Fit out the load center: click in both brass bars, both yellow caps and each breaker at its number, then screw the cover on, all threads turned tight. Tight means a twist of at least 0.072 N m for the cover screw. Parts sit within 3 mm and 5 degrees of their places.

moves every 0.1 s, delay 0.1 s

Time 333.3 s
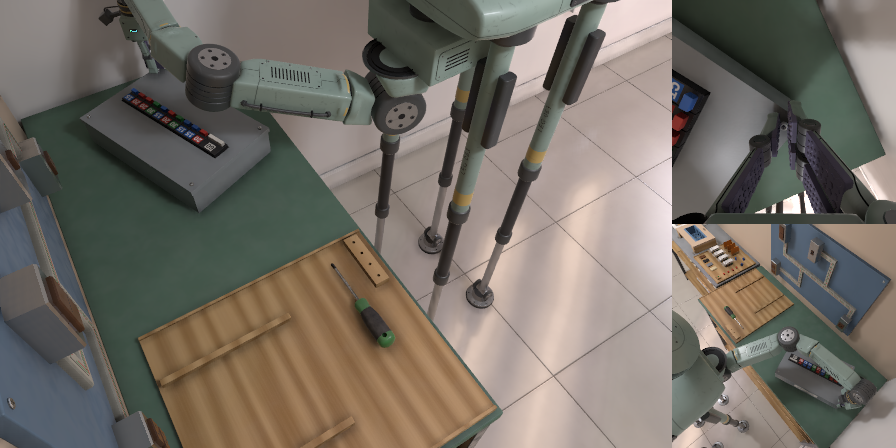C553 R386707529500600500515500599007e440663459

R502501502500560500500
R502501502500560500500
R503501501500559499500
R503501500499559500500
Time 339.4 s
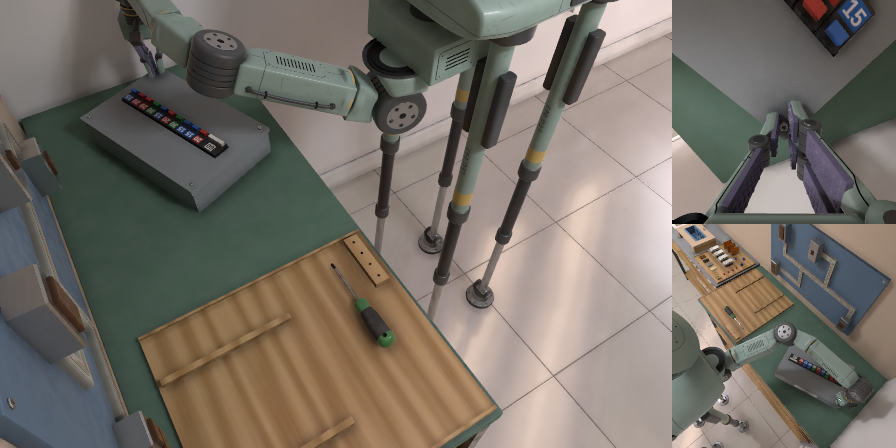C553 R388708527500600500400500492008e444653456

hold
hold
R500500500
R499500500500508500500
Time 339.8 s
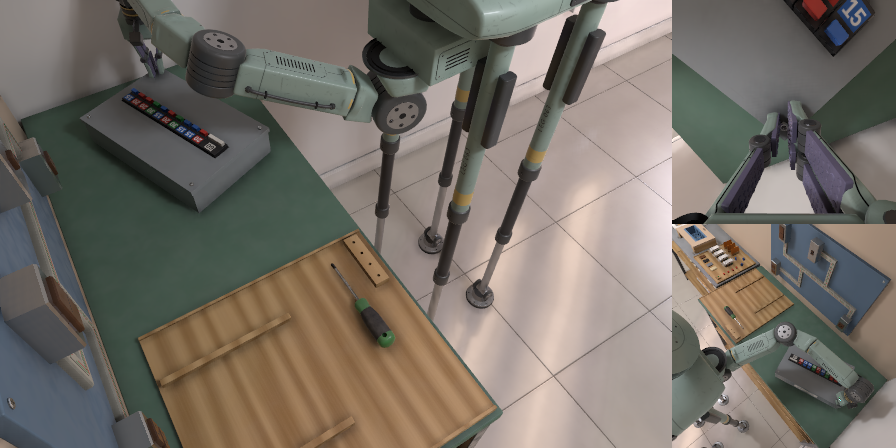C553 R388708527500600500400500492007e444653456

R499500500500521500500
R498500500500536500500
R497500501500548500500
R497500501500555500500
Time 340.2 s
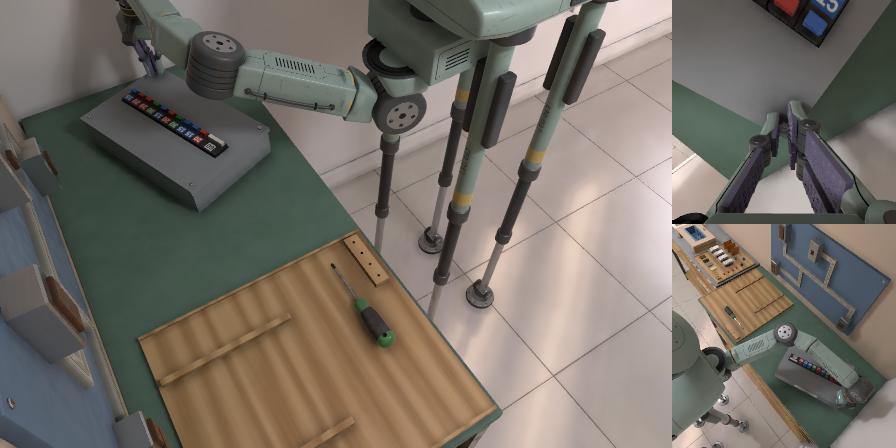C553 R387708527500600500402500519007e443655457

R497500502500558500500
R498500502500560500500
R498500503500559500500
R499500503500558500500
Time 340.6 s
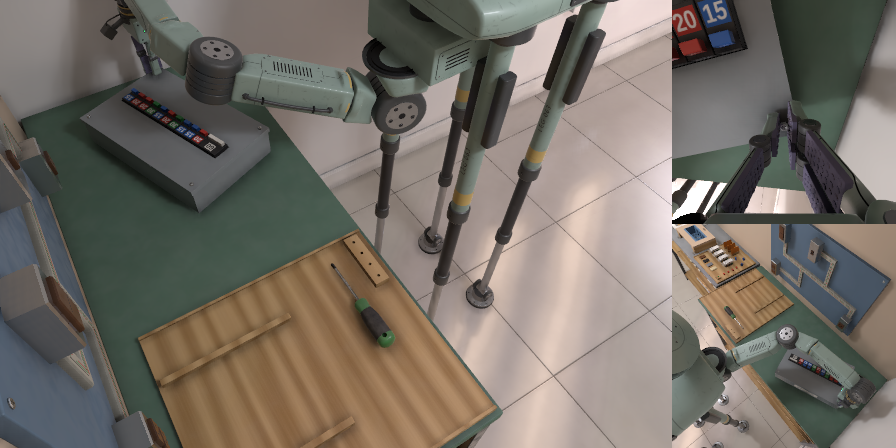C553 R386708528500600500446500584007e442658458

R500500503500559500500
R500500503500560500500
R501500503500559500500
R502500502500558500500
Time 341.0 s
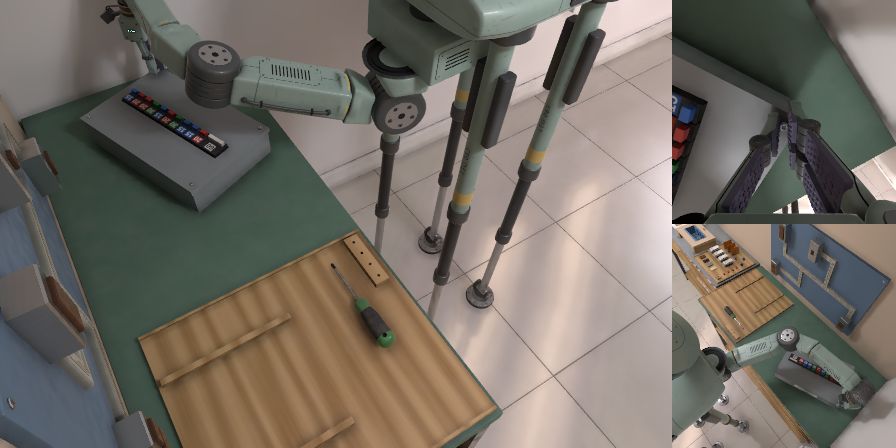C553 R386708530500600500526500596007e440661459

R502500502500559500500
R502500502500559499500
R503500501500560499500
R503500500500559500500
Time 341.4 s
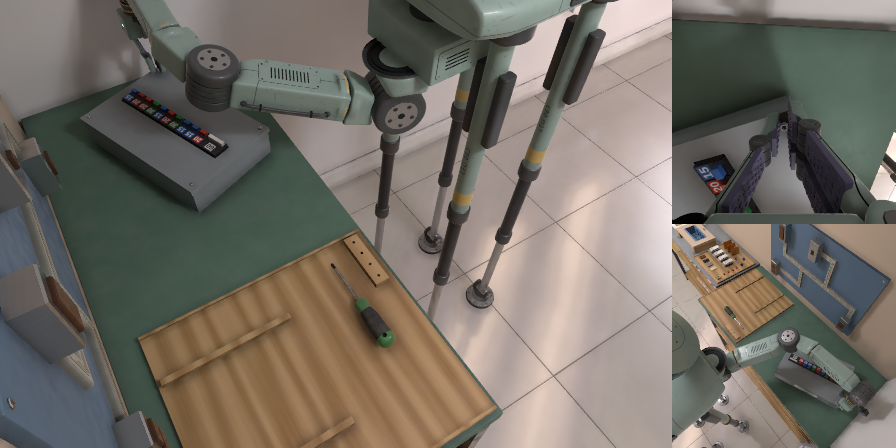C553 R387708531500600499593500536007e440664459

R503500500500559500500
R503500499500558500500
R502500498500558499500
R502500498500558499500
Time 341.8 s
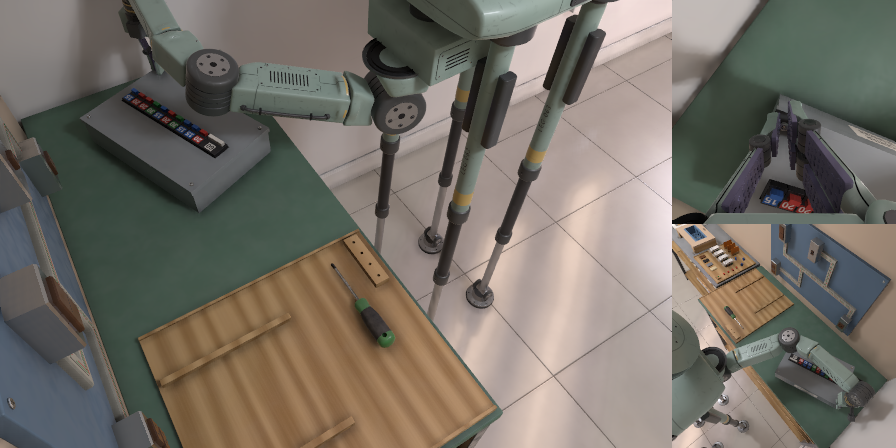C553 R388708531499600500590500456007e439666458

R502500497500560500500e501498496
R501500497500558500500
R501500497500559500500
R500500497499559500500
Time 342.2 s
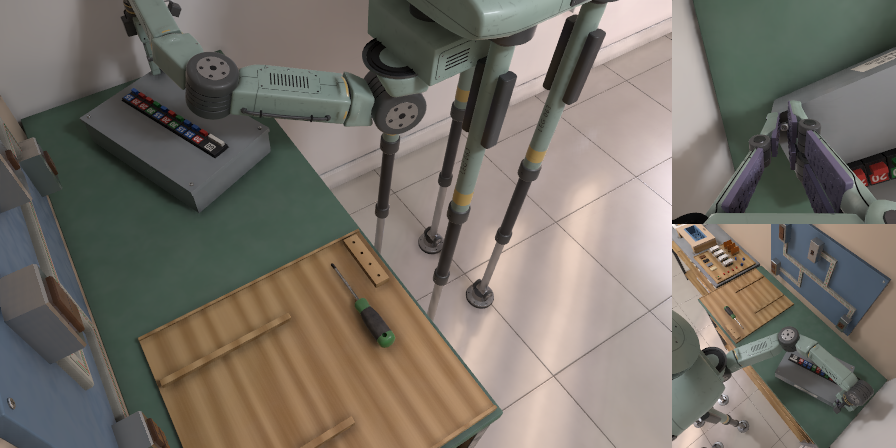C553 R389708529500600500527500404007e439667456

R499500497500559500500
R499500497500555500500
R499500498500546500500
R499500498500531501500
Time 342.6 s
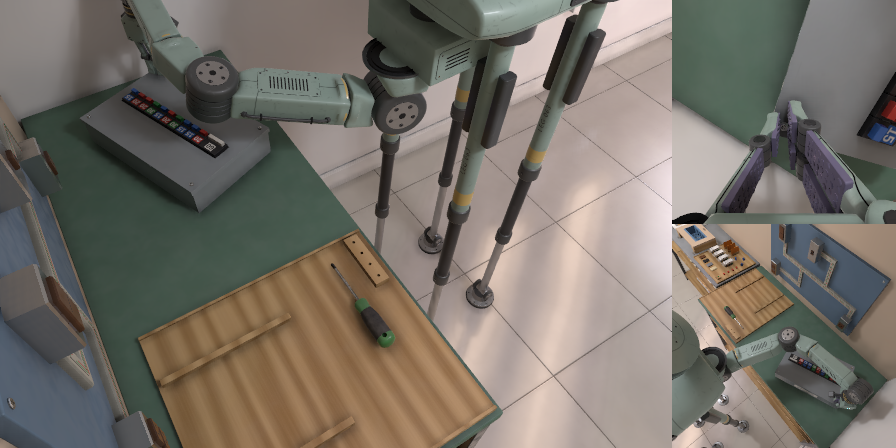C553 R389708528500600500458501409007e439668456

R499500499500514501500
R499500500500504500500
hold
hold
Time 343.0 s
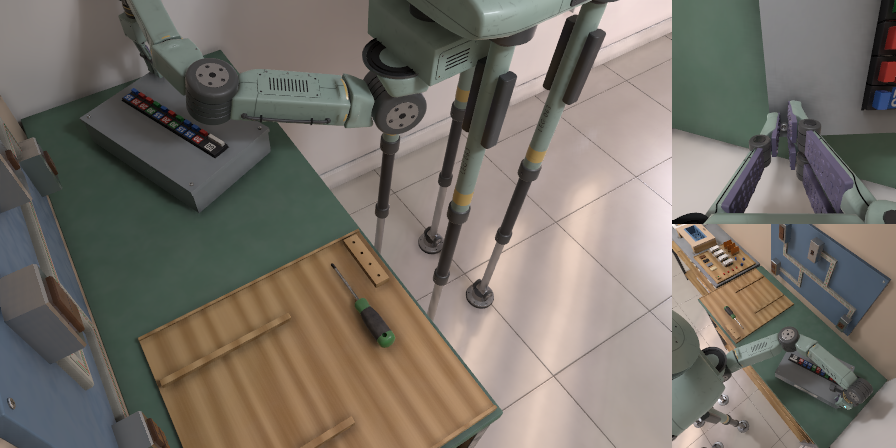C553 R389708528500600500435500424007e439668456

R500500500500500500510
R500500500500499500507
hold
hold
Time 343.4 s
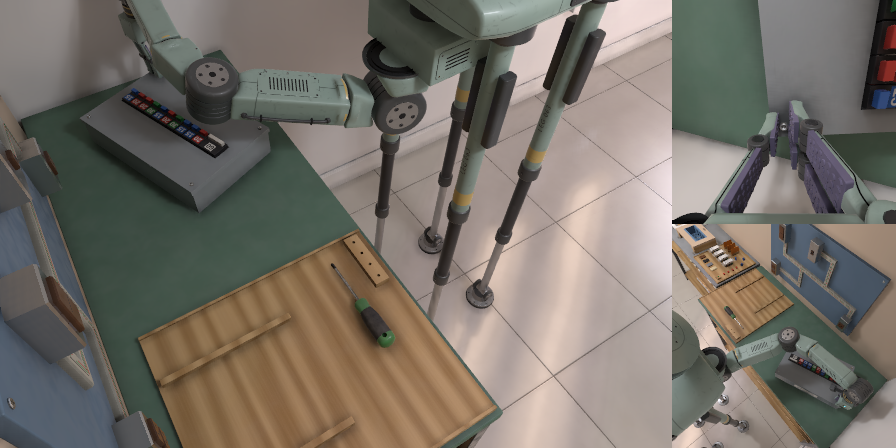C553 R389708528500600500435500424013e439668456

R500500501500493500500
R501499501500480500500
R501499502500464500500
R501499502500451500500
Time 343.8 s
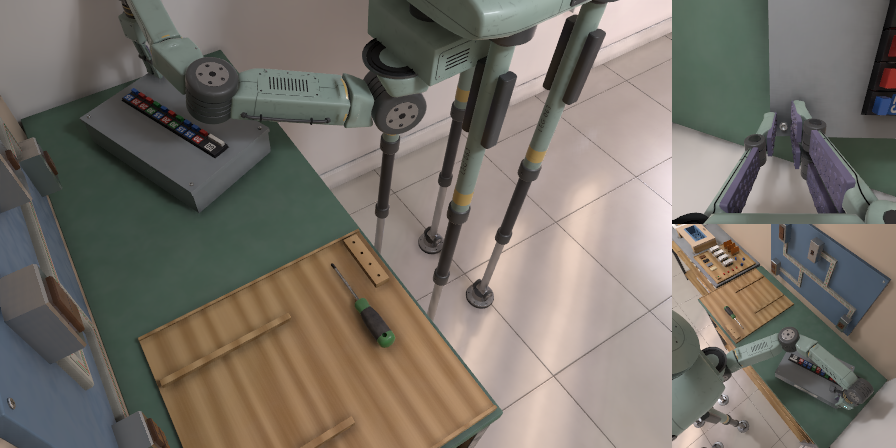C553 R389708528500600500450500413015e439668456

R500500503500444500500
R500500503500442500500
R500500503500441500500
R499500503500440500500
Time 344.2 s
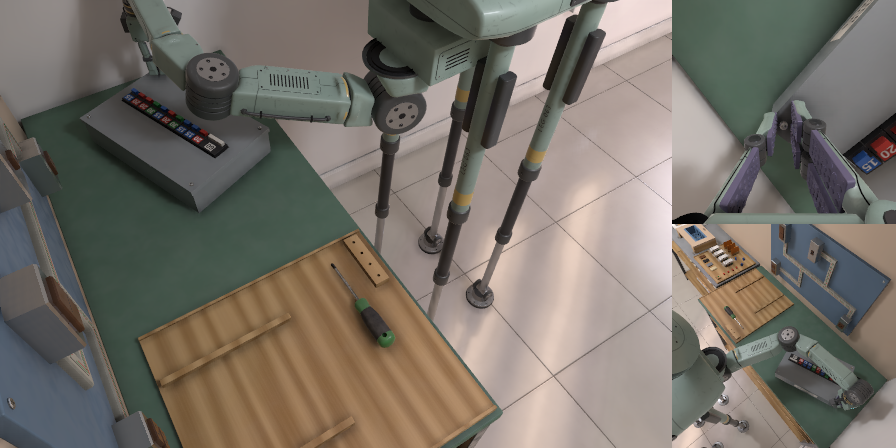C553 R389708529500600500526500403014e440665457

R498500503500441500500
R498500502500441500500
R497500502500442500500
R497500501500440500500
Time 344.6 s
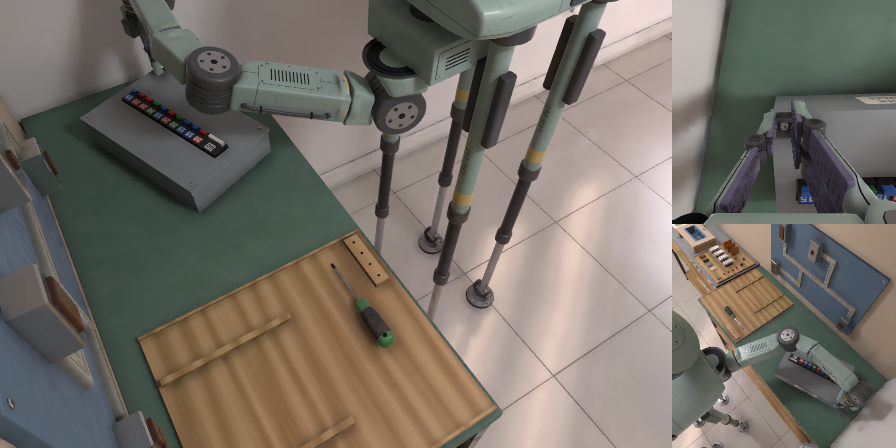C553 R389708530500600500583500445014e440663458

R497500500500440500500
R497500499500441500500
R497500499500442500500
R497500499500441500500
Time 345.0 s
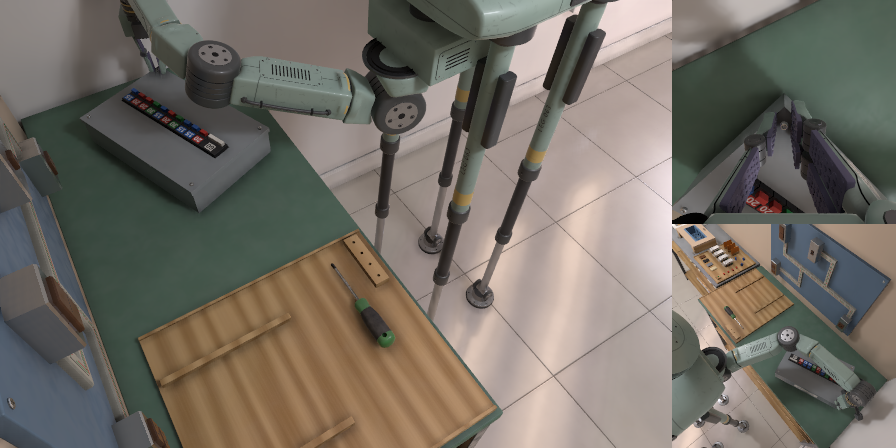C553 R387708530500600500597500525014e441661459

R497499498500440501500
R498500497500441500500
R499500497500441500500
R499500496500441500500
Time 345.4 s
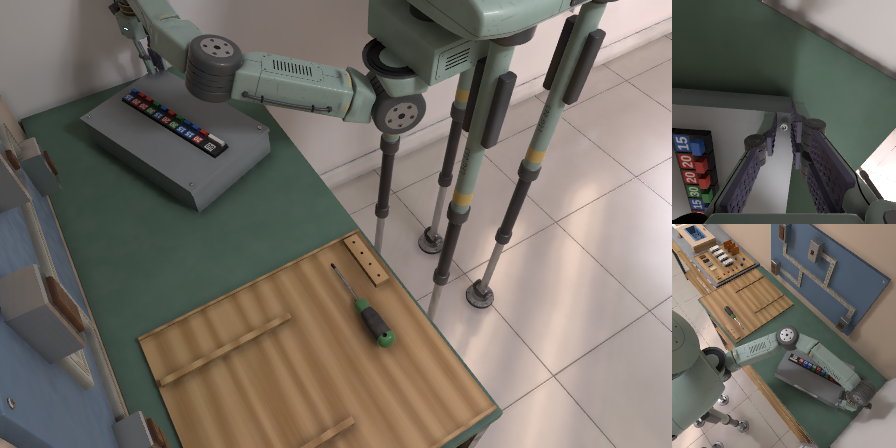C553 R386708530500600500546500589014e442658459

R500500497500442500500
R501500497500441500500
R502500498500441500500e502495498
R502500497500440500500e500501496
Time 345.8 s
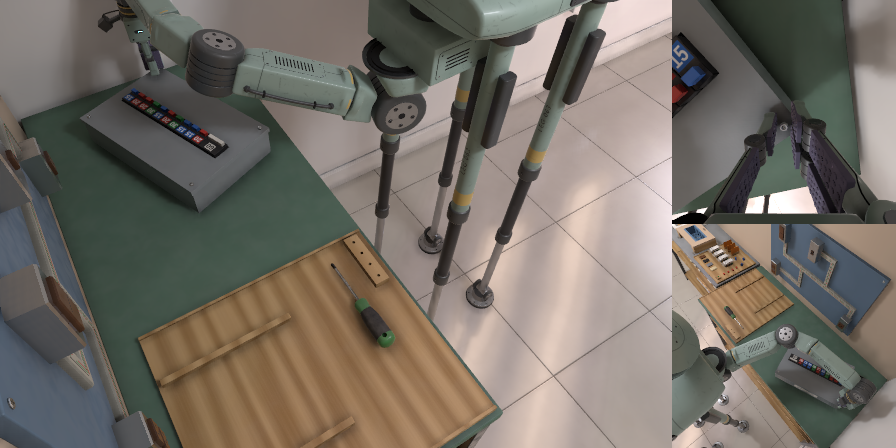C553 R386708529500600500466500594014e443654459

R502500498500442500500
R503500498500441500500e500502496
R503500499500446500500
R502500499500456500500e500500498
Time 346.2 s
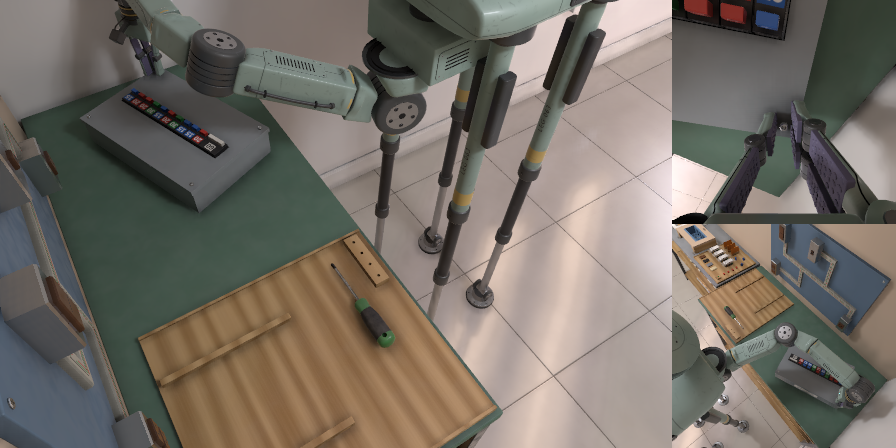C553 R387708528500600500407500537014e443654457

R501500500500470500485
R501500500500485500500
hold
hold
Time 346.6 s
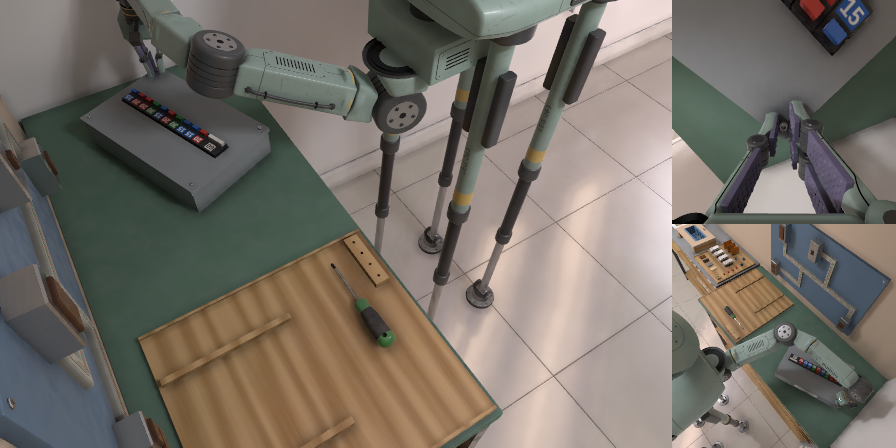C553 R388708527500600500400500492008e444653456

hold
hold
hold
hold
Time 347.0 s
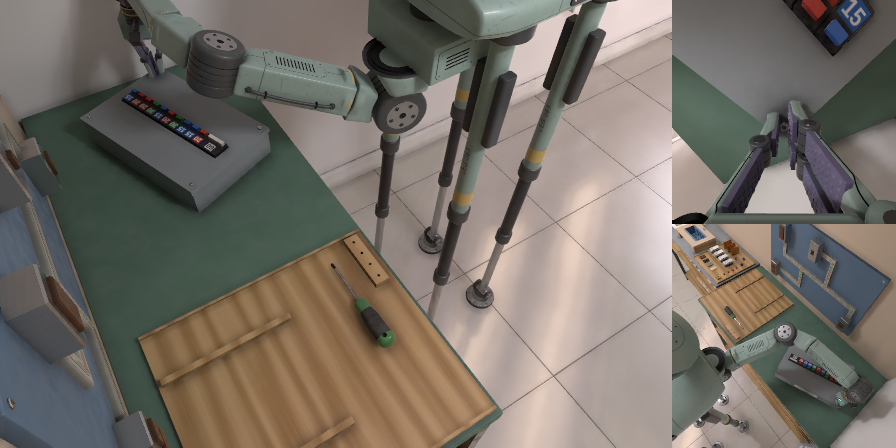C553 R388708527500600500400500492007e444654456

R499500500500507500500
R499500500500520500500
R498500500500535500500
R497500501500549500500
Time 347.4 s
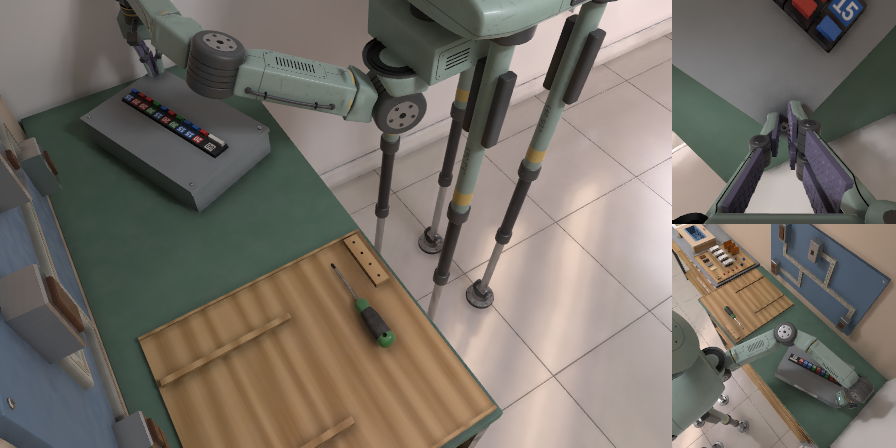C553 R388708527500600500401500510007e443655457

R497500501500557500500
R497500502500558500500
R498500502500559500500
R498500503500559500500
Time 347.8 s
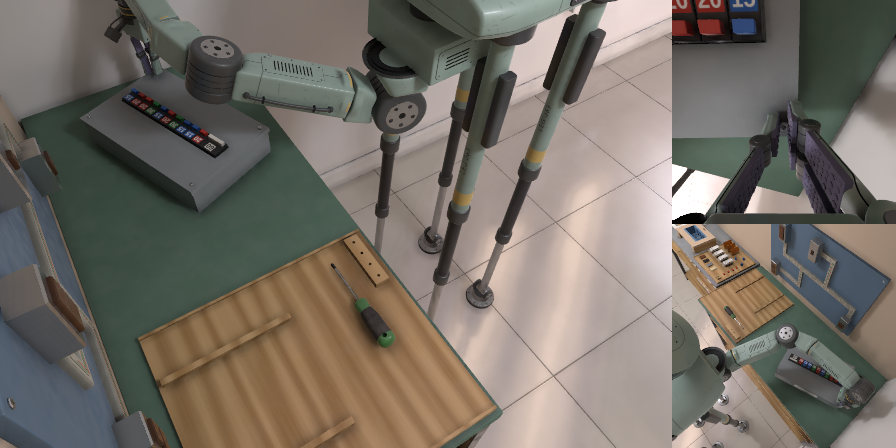C553 R387708528500600500429500571007e442658457

R499500503500559500500
R500500503500559500500
R500500503500559500500
R501500503500559500500
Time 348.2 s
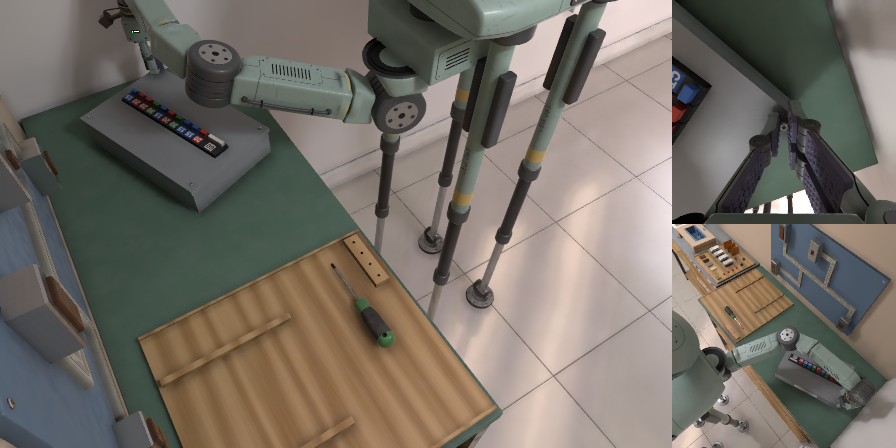C553 R386708529500600500516500599007e440661459

R502500503500558500500
R502500502500559499500
R502500502500560499500
R503500501500559500500
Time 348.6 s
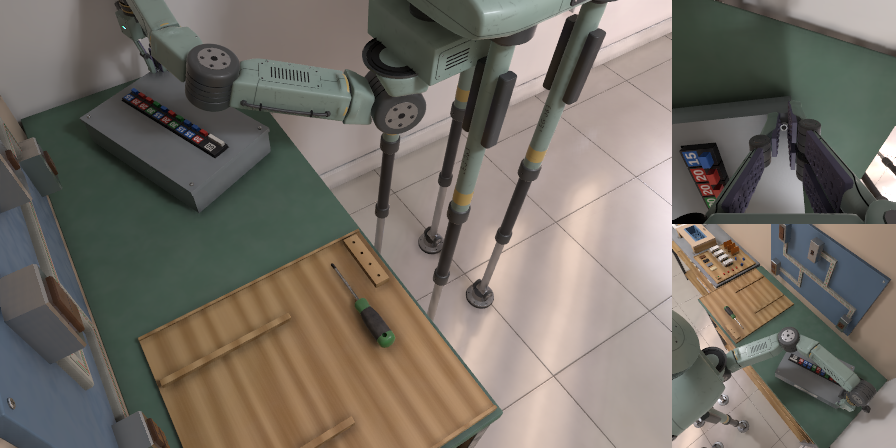C553 R387708530500600500577500564007e440663459

R503500500500559500500
R503500500500560500500
R503500499500560499500
R503500498500559499500
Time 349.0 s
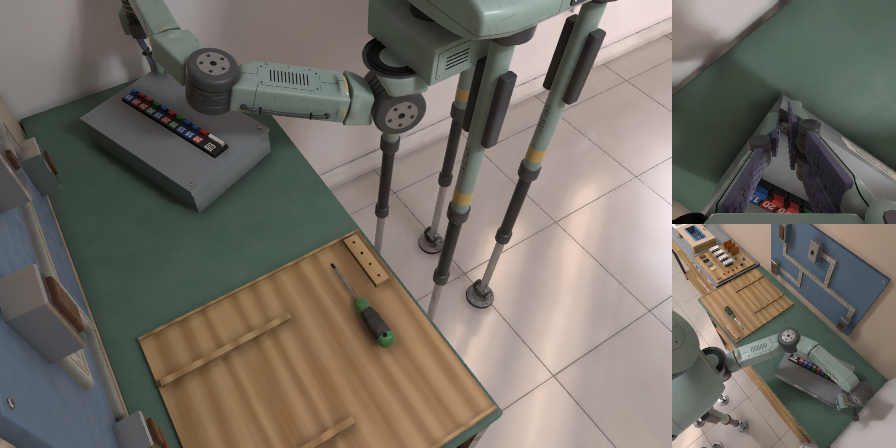C553 R388708531500600500599500485007e439665458

R502500498500559500500
R502500498500558500500e502497496
R501500497500558500500
R501500497500560500500
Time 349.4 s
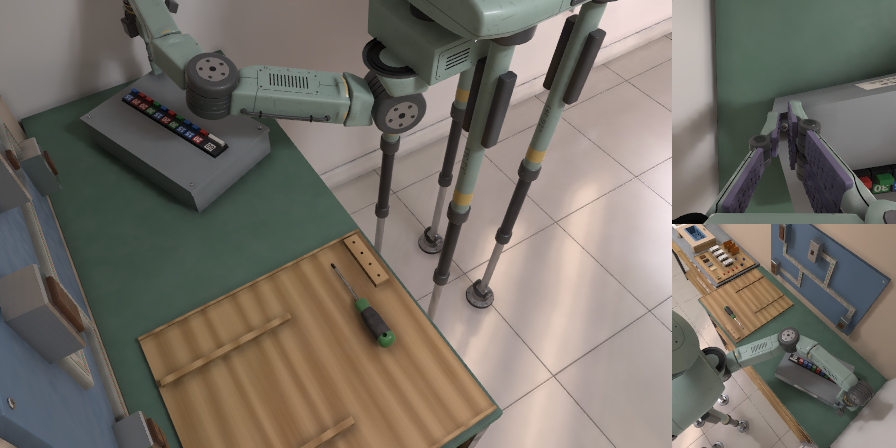C553 R389708530500600500556500417007e439666457

R500500497499558500500
R499500497500558500500
R499500497500554500500
R499500498500546500500
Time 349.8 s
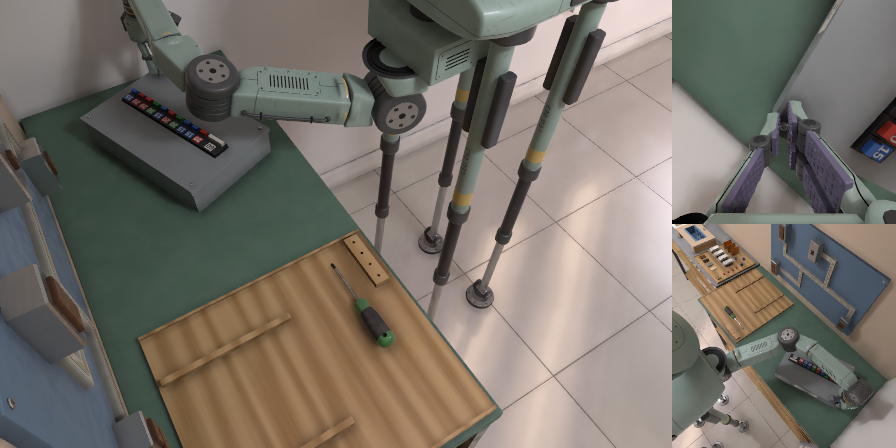C553 R389708529500600500477500403007e439667456

R499500498500530501500
R499500499500514501500
hold
hold
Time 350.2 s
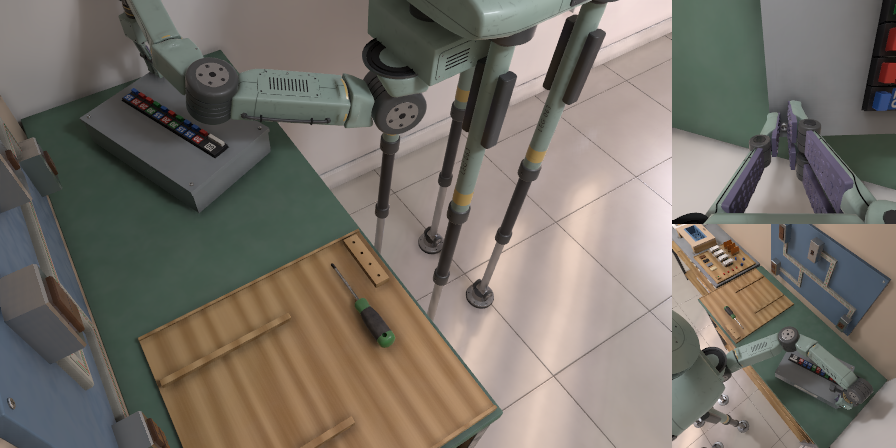C553 R389708528500600500435500424007e439668456

R500500500500500500510
R500500500500500500507
hold
hold
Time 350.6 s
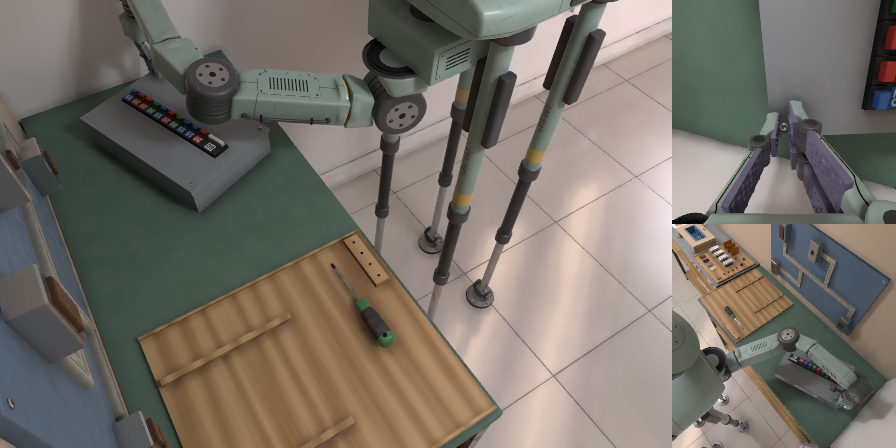C553 R389708528500600500435500424014e439668456

R500500500500498500500
R500499501500486500500
R501499502500472500500
R501499502500458500500
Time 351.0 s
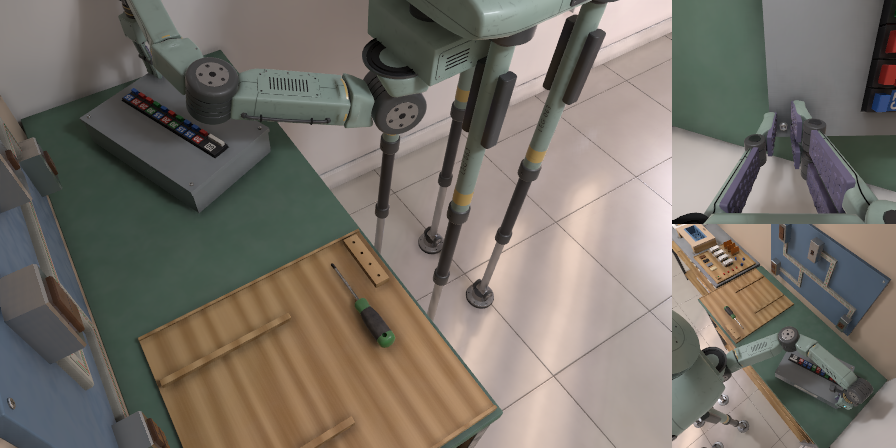C553 R389708528500600500441500419014e439668456

R501500502500448500500
R500500503500443500500
R500500504500440500500
R499500503500441500500
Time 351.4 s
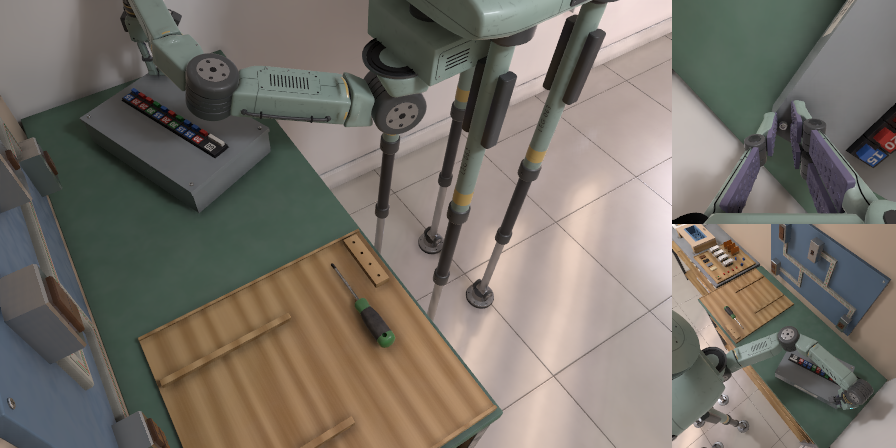C553 R389708529500600500505500400014e440666456

R498500503500442500500
R498500502500442500500
R498500502500440500500
R497500501500441500500
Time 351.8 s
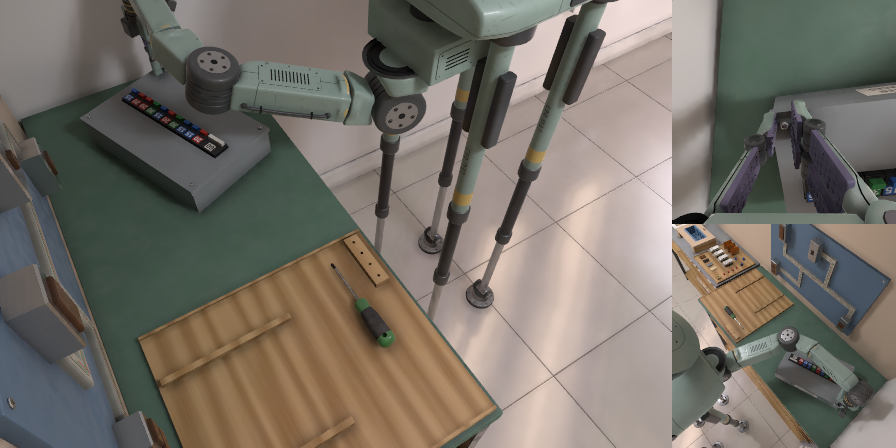C553 R389708530500600500578500437014e440663458

R497500501500442500500
R497500500500442500500
R497500499500442501500
R497500498500441501500
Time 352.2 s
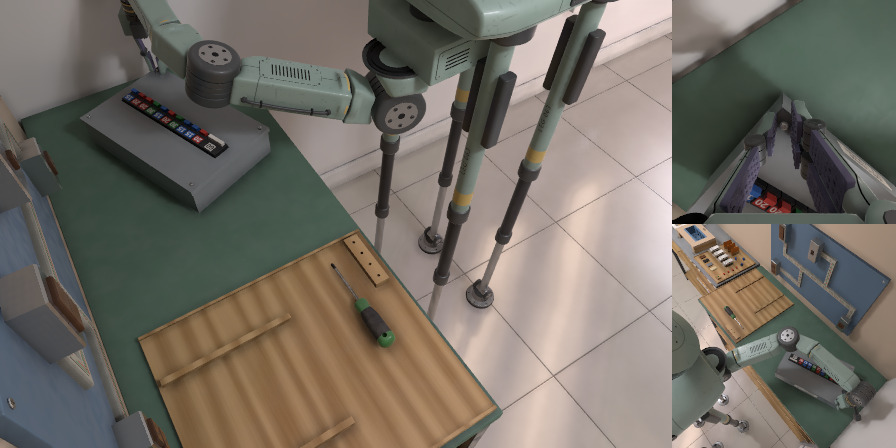C553 R387708531500600500599500515014e441661459

R497500498500441500500
R498500498500441500500
R499500498500441500500
R499499497500441501500
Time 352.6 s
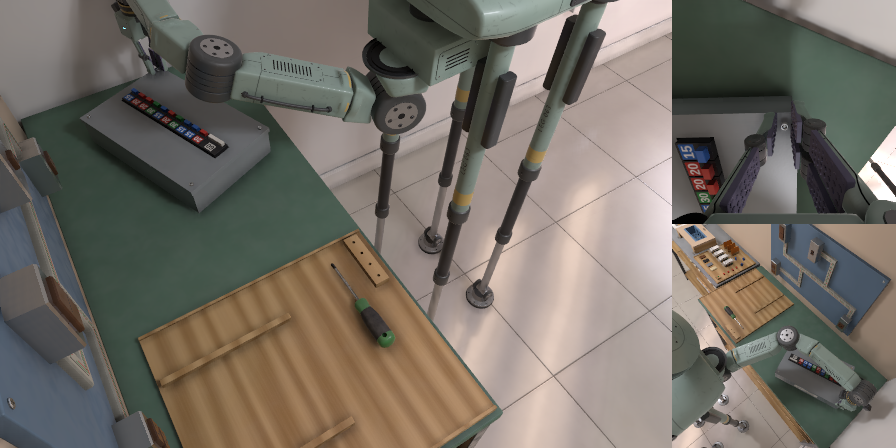C553 R386708530500600500555500583014e441658459

R499500496500440500500
R500500496500441500500
R501500497500441500500
R502500498500441500500e501500496
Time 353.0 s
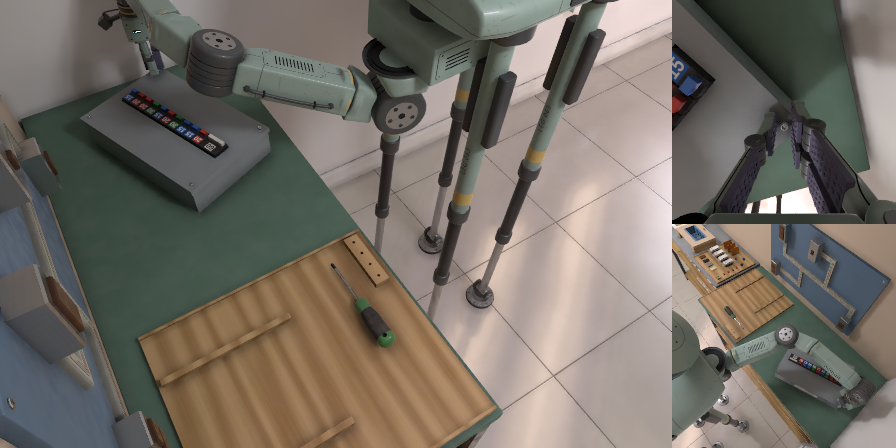C553 R386708529500600500475500597014e443654459

R502500498500441500500
R502501498500441500500e501501496
R503500499500442500500e500503496
R503500500500451500500
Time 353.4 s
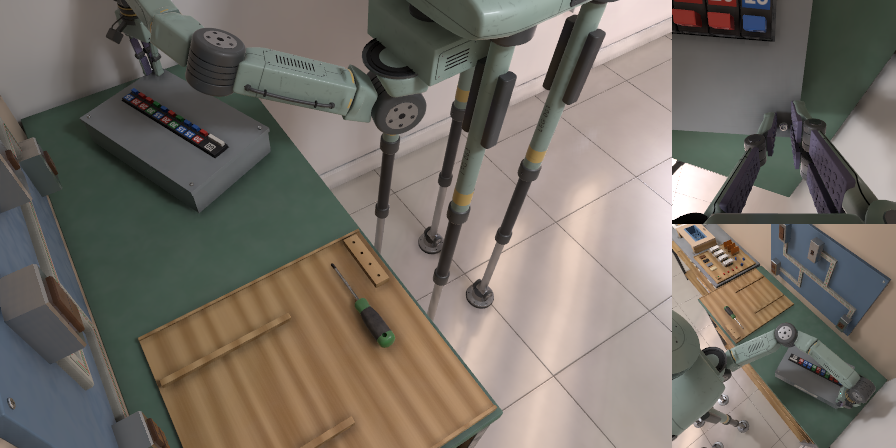C553 R387708528500600500411500546014e443653458

R502500499500461500485
R501499500500478500500
hold
R500500500500499500500
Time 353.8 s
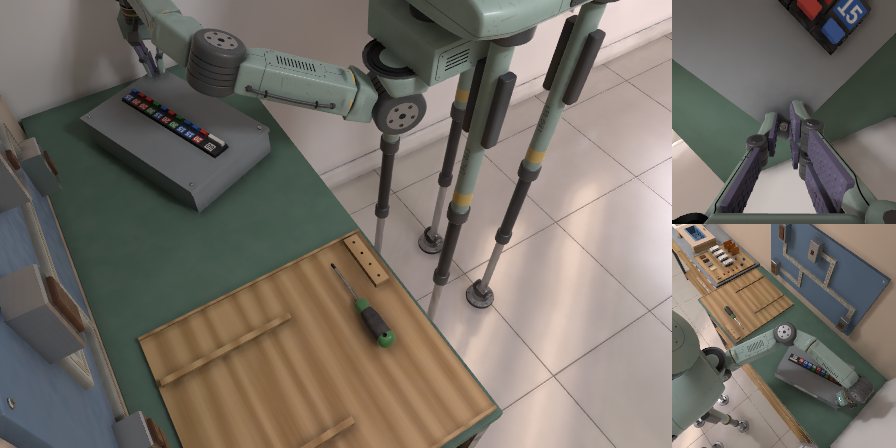C553 R388708527500600500400500493009e444653457

hold
hold
hold
hold
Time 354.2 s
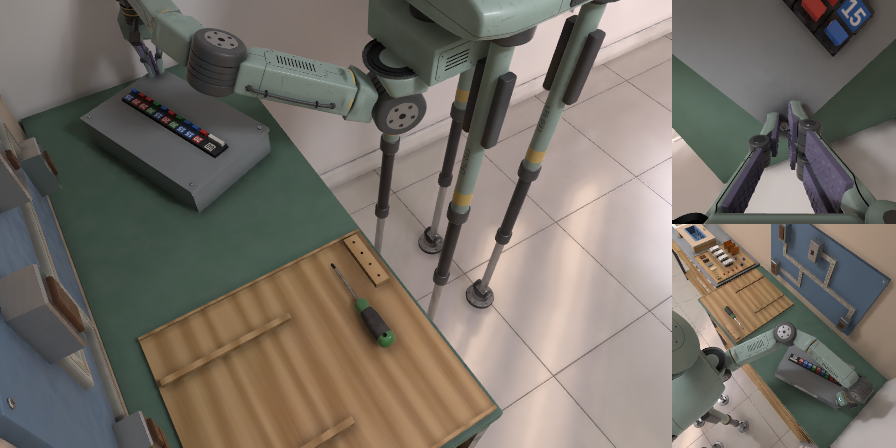C553 R388708527500600500400500492008e444653457

R500500500500502500500
R499500500500513500500
R498500500500528500500
R498500501500543500500
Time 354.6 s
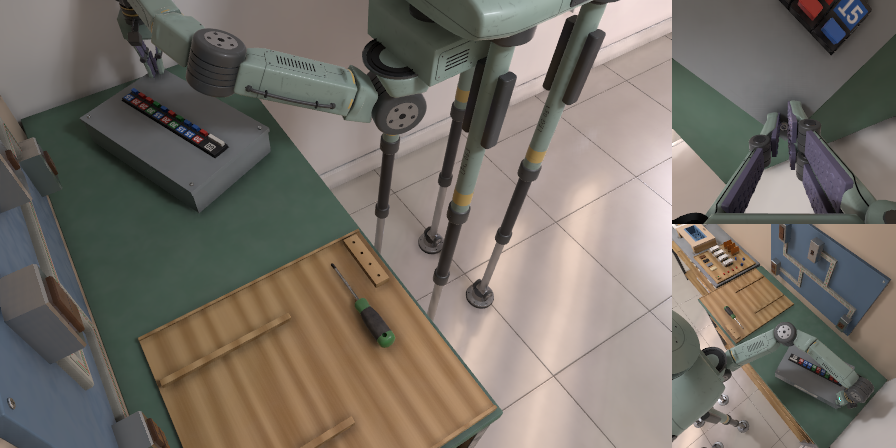C553 R388708527500600500400500499007e444653457

R497500501500553500500
R497500502500558500500
R498500502500558500500
R498500503500559500500
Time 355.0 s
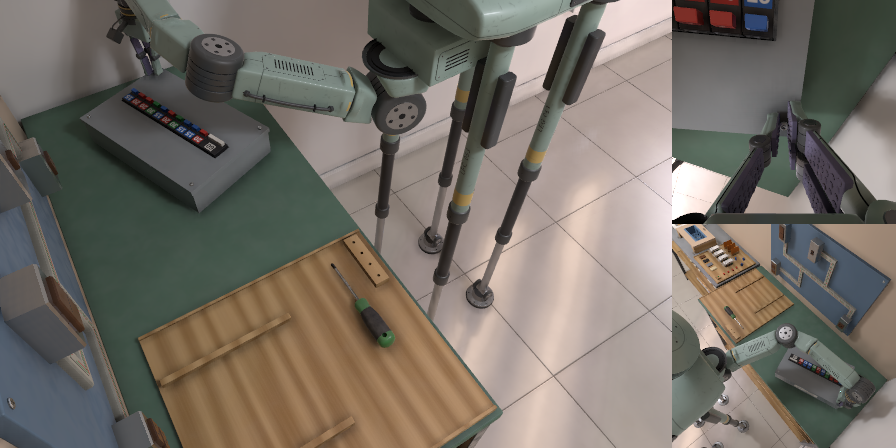C553 R387708528500600500422500563007e442657457

R499500503500558500500
R500500503500559500500
R500500503500560500500
R501500503500560500500
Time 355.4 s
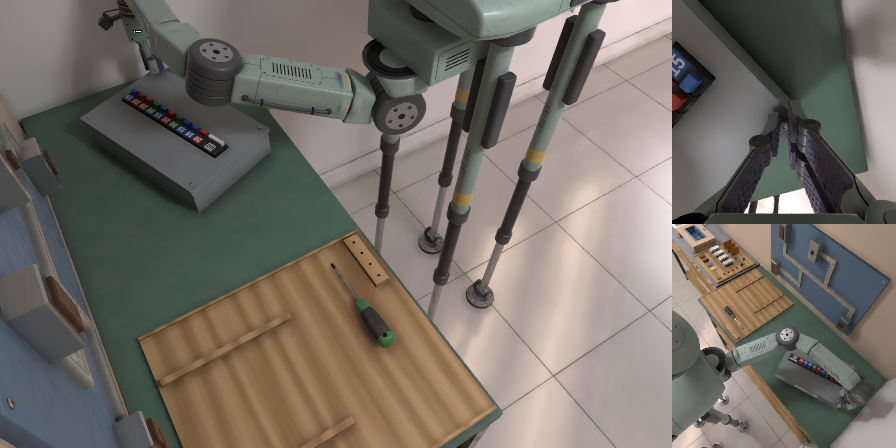C553 R386708529500600500494500600007e441660459

R501500503500558500500
R502500502500558499500
R502500502500559499500
R503500501500559499500
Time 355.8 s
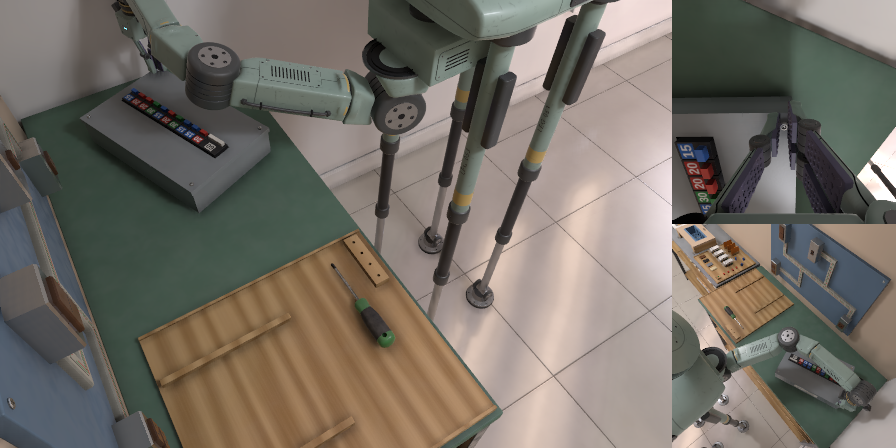C553 R387708530500600500571500571007e440663459

R503500501500560500500
R503500500500558500500
R503500499500559500500
R503500499500559499500
